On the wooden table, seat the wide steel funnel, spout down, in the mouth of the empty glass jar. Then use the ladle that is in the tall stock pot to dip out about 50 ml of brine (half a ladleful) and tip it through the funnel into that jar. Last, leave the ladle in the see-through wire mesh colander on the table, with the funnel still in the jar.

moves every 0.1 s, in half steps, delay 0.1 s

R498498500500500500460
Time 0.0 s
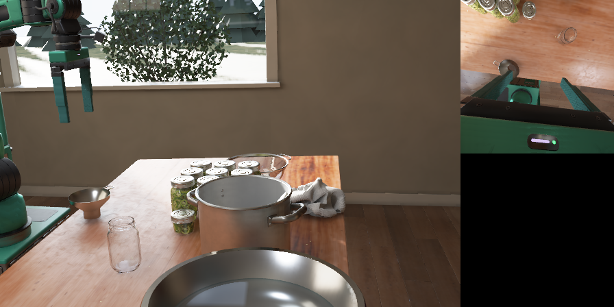C516 R396563581500600500481500402128e299502623

R499504504498502500460
R500512512496506503460
R502528526495516505500
R505546542491524507460
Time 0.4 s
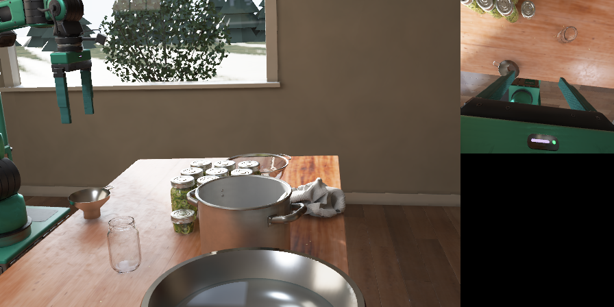C516 R397565583499600498478498402101e300502624

R506560554489528510460
R505566560487532510462
R505568560487534510500
R502568562485532510500
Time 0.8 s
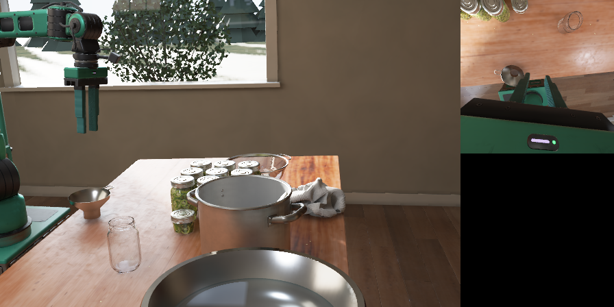C516 R399577594490599492458488410039e303502628

R503570560486532512500
R502568561487532510500
R503570558487532510500
R502568562487532510500
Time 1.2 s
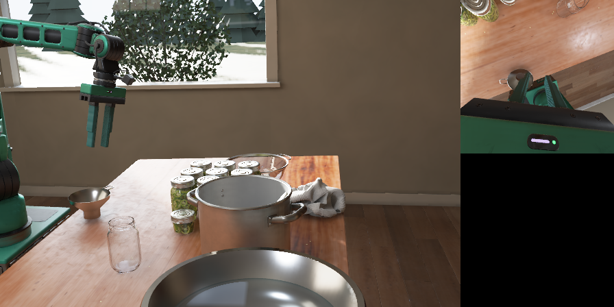C516 R400591606480597485440476424039e313501625

R506570562489534510500
R502566562489532510500
R506568564489532510500
R506568566487534510500
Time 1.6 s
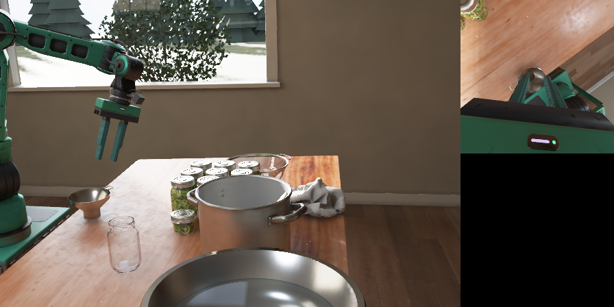C516 R402605618468593483426464443039e332503615

R504564562489534510500
R505564560489530510500
R504552548491524509500
R501536534495518505500
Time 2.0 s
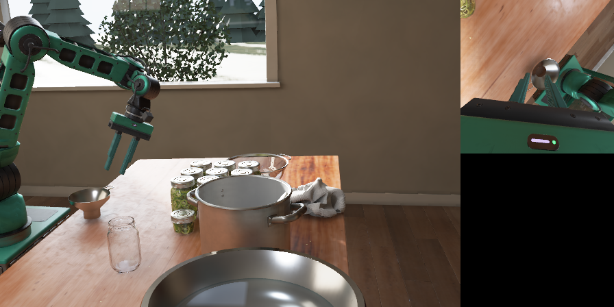C516 R404619631458589483418454465039e355510610

R499518518498510502500
hold
hold
hold
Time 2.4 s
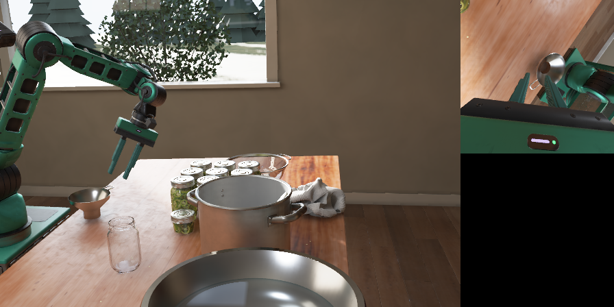C516 R405622634455588484417452471039e363514609

hold
hold
hold
R492498501
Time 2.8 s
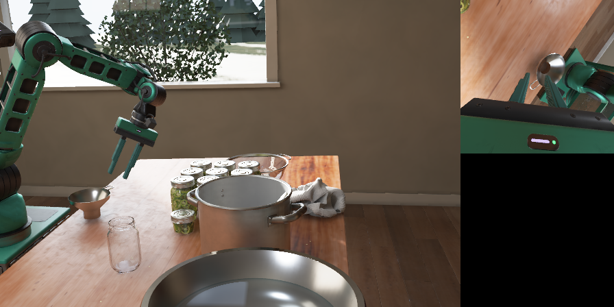C516 R405622634455588484417452471039e363514609

hold
hold
hold
R494502501
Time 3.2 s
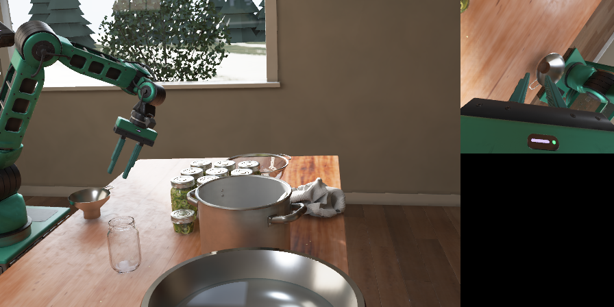C516 R405622634455588484417452471039e363514609

R490508500
R485516496
R481530493
R476540492
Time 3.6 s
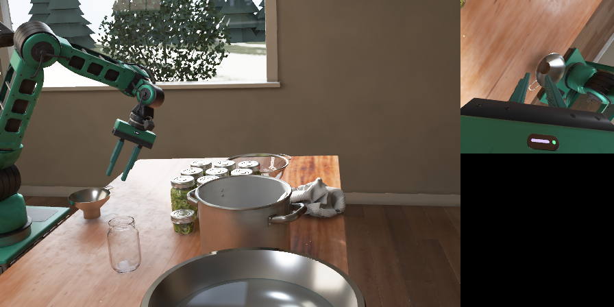C516 R403624634455588484417452471039e363514607

R472542492
R474538492
R474540492
R477538494
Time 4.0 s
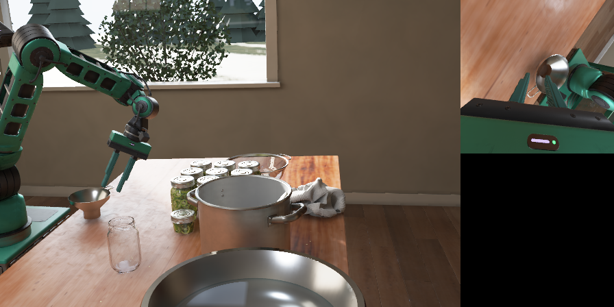C516 R399633632455588484417452471039e364516600

R479532495
R486520498
R490510500
hold
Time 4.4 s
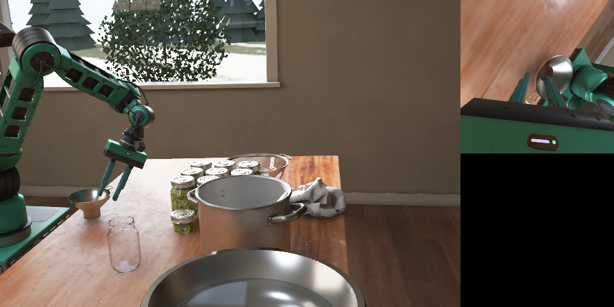C516 R396640631455588484417452470039e366518595

hold
hold
R496498501500502500461
hold
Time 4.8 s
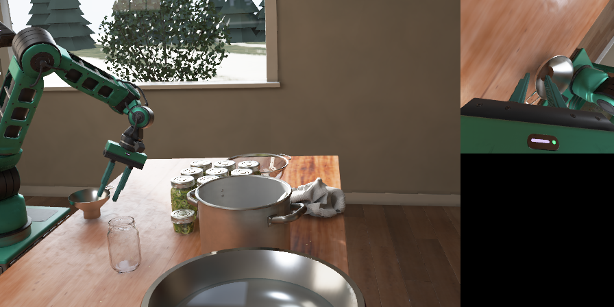C516 R395640631455588484417452471039e366518594

hold
hold
hold
hold
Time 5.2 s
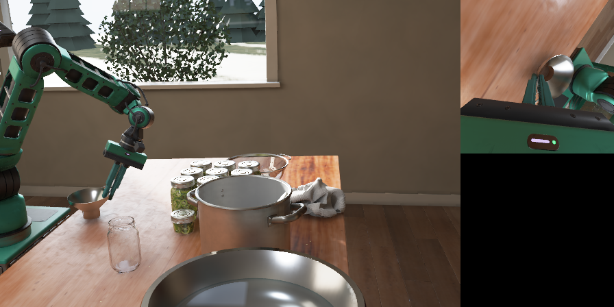C516 R395640631455588484417452471007e366518594

hold
hold
R500486498502496498500
R501470494502494498500e506500513
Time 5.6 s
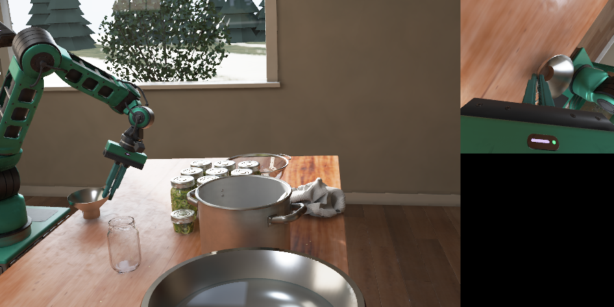C516 R395640631455588484417452471007e366518594

R502444489502490498500
R505424481502486500500
R510412472502480498500
R516414459502474498500
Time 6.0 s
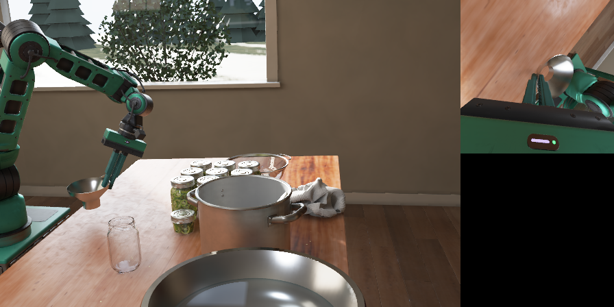C516 R397628628457589482419454463007e358513599

R520426446500470498500
R526444433500468498500e508498549
R531456424502468498500e516504534
R532464420502466498500e518504523
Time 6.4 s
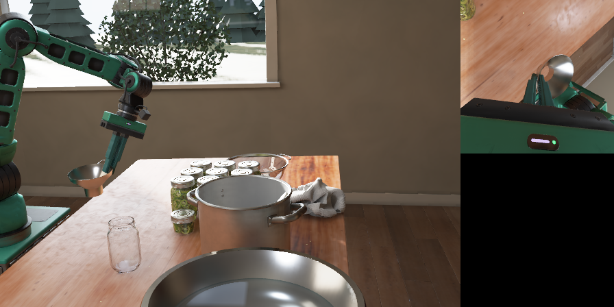C516 R403613616464590475428456446007e347507612

R532466418502466498500e520506513
R531466416499466496500e522508501
R531466414499466496500
R531468414501466496500
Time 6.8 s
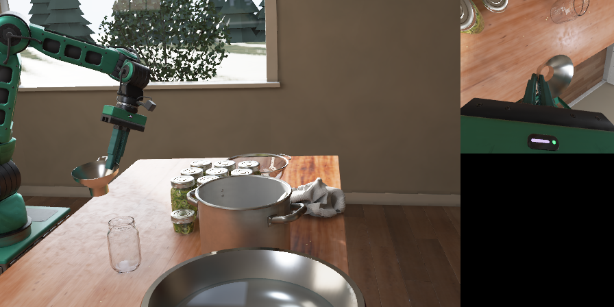C516 R410606599473591470442459429007e342506616

R531470416502468498500
R531472412502468498500
R533480412501470496500
R532488408501472496500
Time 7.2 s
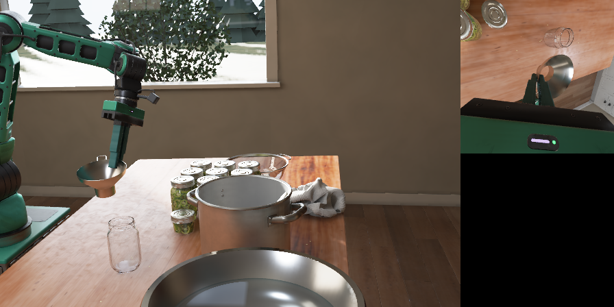C516 R417600581482592467460462417007e340505614

R534498408499474496500
R534506408499476496500
R533510414502478498500
R530512422502482498500
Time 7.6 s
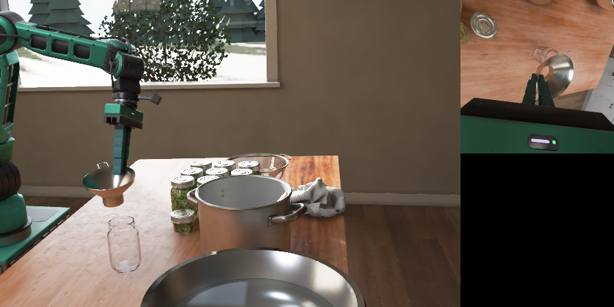C516 R424600562490593465475464410007e340505610

R521508444499488496500
R510506464500492498500
R503502483
hold
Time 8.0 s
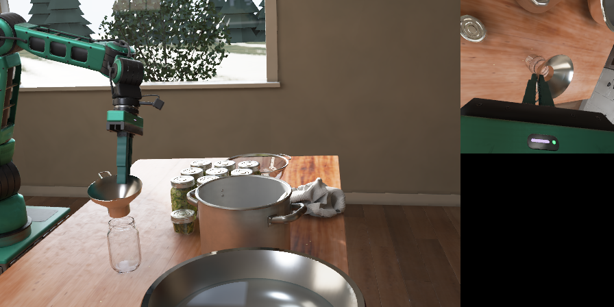C516 R429601551493594465482465408007e342506606

hold
hold
hold
R498500500500500498500
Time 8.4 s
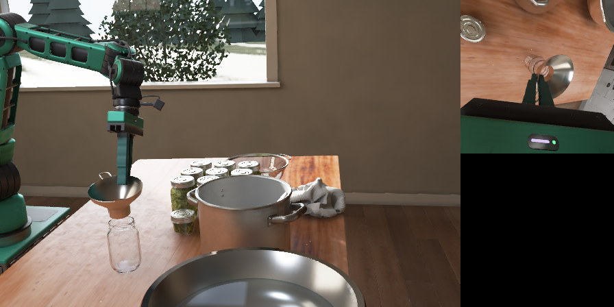C516 R429601551493594465482465408007e342506606

R498502500
R498504500500500498500
R500508500499500496500
R498508500
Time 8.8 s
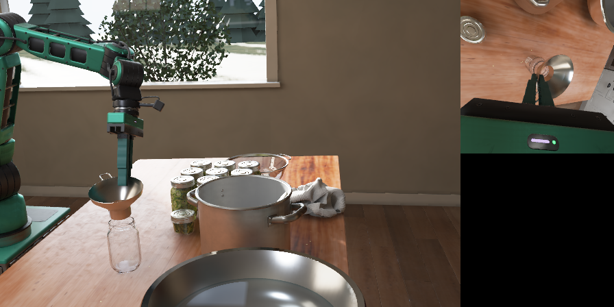C516 R429603551495594465482465408007e342506606

R498508500501500496500
R498508500
R498508498
R498510500
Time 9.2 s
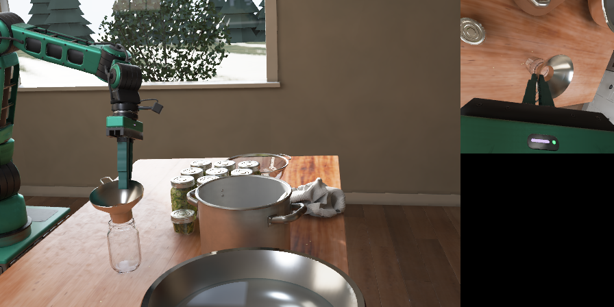C516 R429605551497594466481466408007e341506606

R496510499
R495508497
R497506494
R497506496498500500500
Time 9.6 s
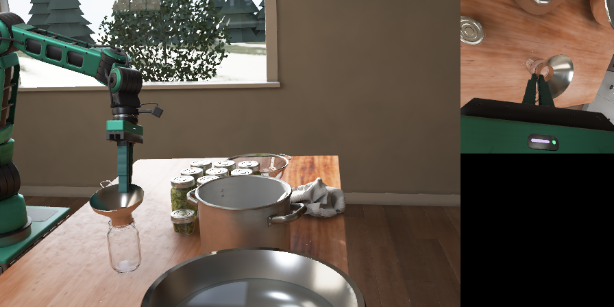C516 R429607550496594466481466408007e341506605

R498508498496500499500
R498508502494500499500
R496506503492500501500
R499508504492500501500
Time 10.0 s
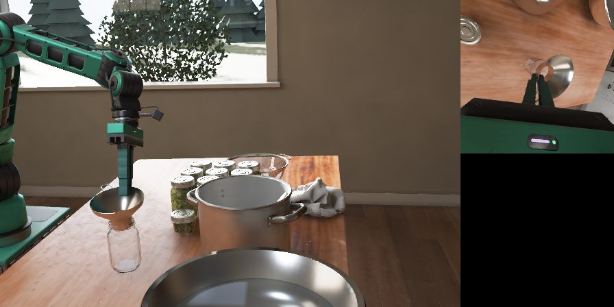C516 R429609550497593463481463409007e341506605

R499508504492500501500
R499508504492500501500
R497508505492500501500
R497506505492500501500
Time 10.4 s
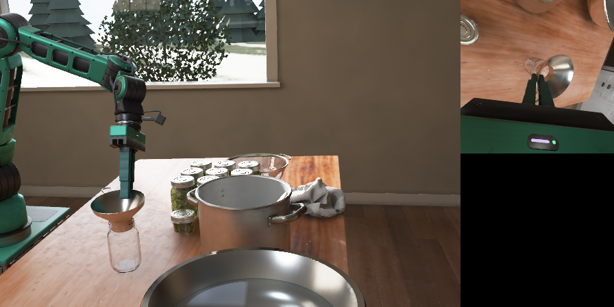C516 R430611551495591458482458411007e344507606

R497506505492500501500
R499508504494500501500
R498508502494500501500
R498508502494500501500
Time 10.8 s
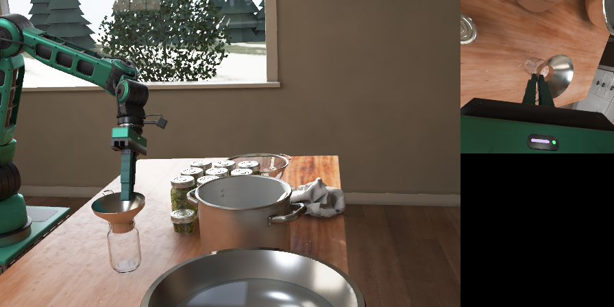C516 R430613552495588454482453413007e345507606

R498508502
R498508502496500499500
R498506502496500499500
R498506502
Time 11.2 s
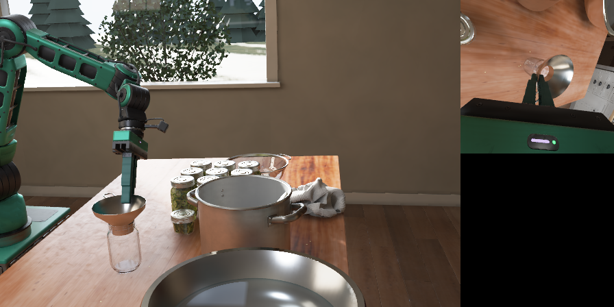C516 R430615552494587450482450415007e347508607

hold
R498498500500500500500
R498498498
hold
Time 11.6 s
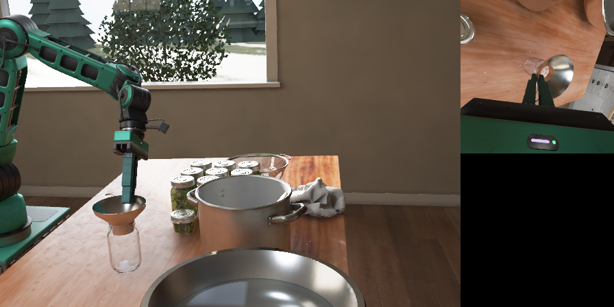C516 R430615552494586450482449416007e348508607

hold
hold
hold
R498500498502500498524
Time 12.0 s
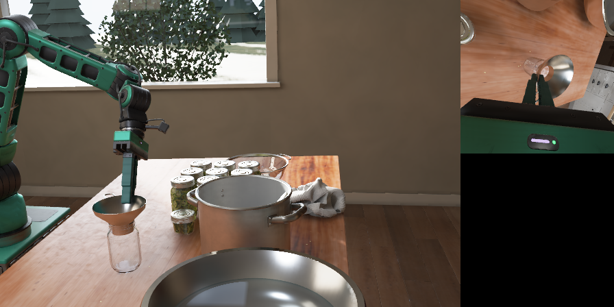C516 R430615552494586450482449416007e348508607

hold
R498500498502498500500
hold
hold
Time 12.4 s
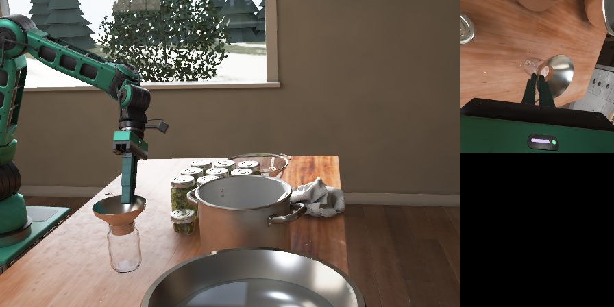C516 R430615552494587450482450415024e347508607

hold
hold
hold
hold
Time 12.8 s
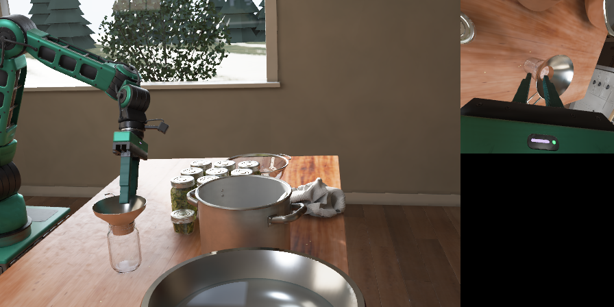C516 R430615552494587451482450415031e347508607

R498496502
R497486509
R499472516
R502452526
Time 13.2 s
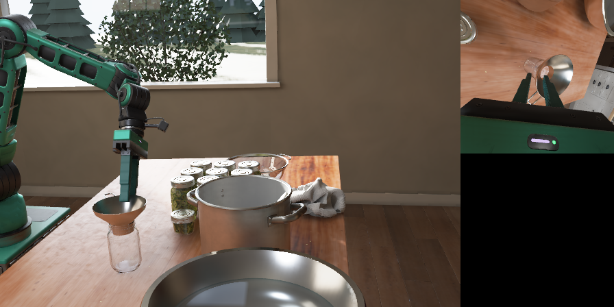C516 R430613554495587451482450415031e346507608

R511436531502500498515
R531438519505498495500
R554450497511496492500
R580462479517492491500
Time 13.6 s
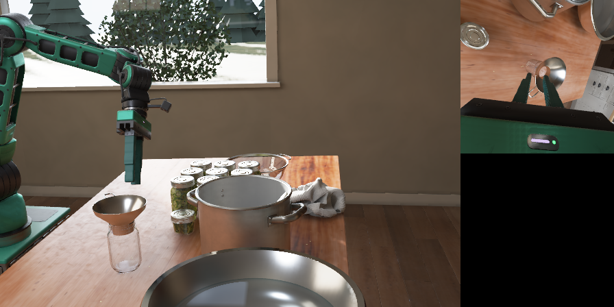C516 R435602558497588453482453414036e345507610

R596464469520490487500
R604470463520490485500
R603470461520490485500
R606478463520490485500
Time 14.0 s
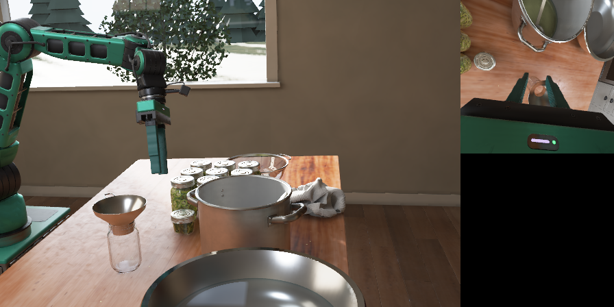C516 R455595551507594466484467407046e353510604

R606486463520490485500
R607494461520490485500
R607502461520490485500
R605508461518492485500
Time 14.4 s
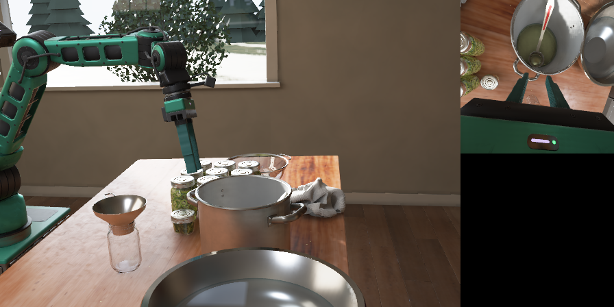C516 R477593543518596480489482402046e367519594

R606516463518492485500
R598516466516492485500e617626449
R584516466516494487500e614636456
R562514480513494490500
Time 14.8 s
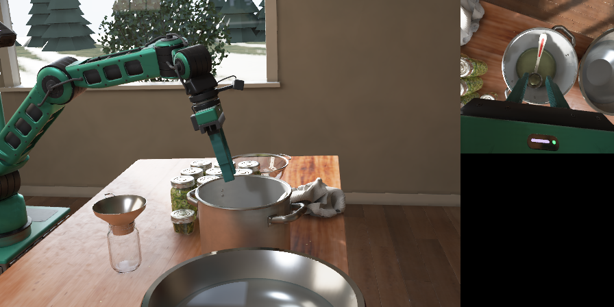C516 R499595535527596494493496400046e385536583

R535510488507496493500
R516502497
hold
hold
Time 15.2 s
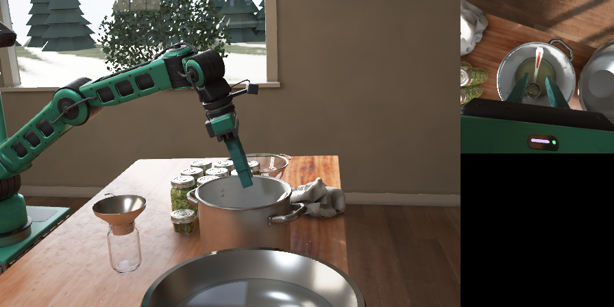C516 R507597533530595499495501400046e395550578

hold
R496514501
R500530502
R508552501
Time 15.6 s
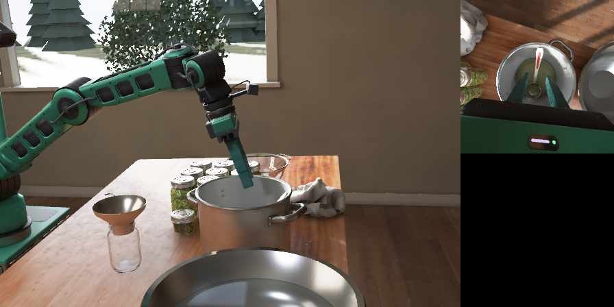C516 R508600533531595499495500400046e395549578

R514564500
R516572499
R514566502
R512562500
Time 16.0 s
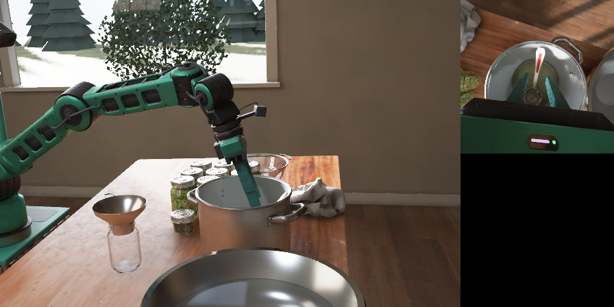C516 R512612533530595499495501400046e397552576

R512560500
R510548500e542570499
R506534501
R500518502
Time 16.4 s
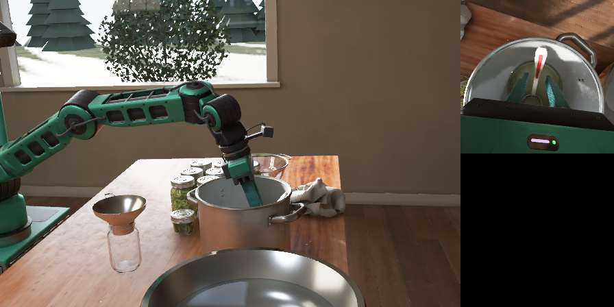C516 R515623533531595499495501400046e399558575

hold
hold
R492498501500500500460
R492498501500500500460
